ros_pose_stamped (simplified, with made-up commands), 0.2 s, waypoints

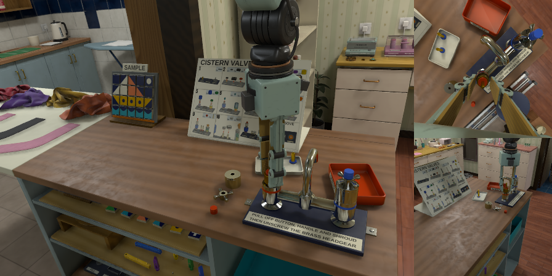R 744 -145 976, 0 0 -100, -80 -59 0, 45. Camera 141 -331 1399, 77 45 -46, 46 -88 -10
pose: {position: {x: 0.7442, y: -0.1448, z: 0.9761}, orientation: {x: -0.893, y: 0.451, z: -0.001, w: 0.000}}
gripper: {position: 0.0453}

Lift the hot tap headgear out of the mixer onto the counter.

pose: {position: {x: 0.7442, y: -0.1447, z: 0.9762}, orientation: {x: -0.796, y: 0.606, z: -0.001, w: 0.000}}
